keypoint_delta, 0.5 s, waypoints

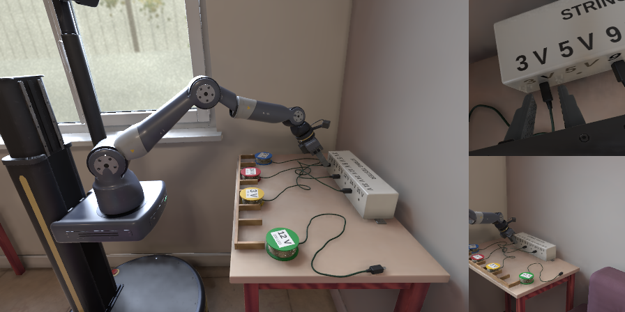R 332 386 845, 57 82 -2, -5 0 -100, 32. Base. Camera 444, -2 38 93, 100 5 0

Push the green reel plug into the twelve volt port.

R460450453499500502501500502 B500500500
